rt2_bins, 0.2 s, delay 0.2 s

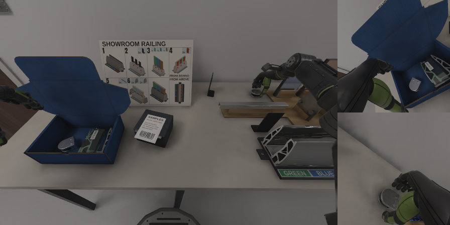R 680 -480 36, 0 0 -100, 100 -5 0, 64, tips 15 7 124, 21 86 125, 4 87 125, -13 87 122, -27 89 109. L 326 388 187, 0 0 -100, -100 0 0, 96, tips 15 12 123, 21 -106 124, 4 -106 125, -13 -107 122, -28 -104 102. Base. Head 0 45. Camera 103 0 444, 71 0 -71, 0 -100 0

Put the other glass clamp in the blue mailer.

0 128 128 127 128 128 128 84 128 128 128 128 128 128 128 128 128 128 128 128 128 128 128 128 128 128 128 128 128 0 128 128 128 128 128 128 128 128 128 128 128 128 128 128 128 128 128 128 128 128
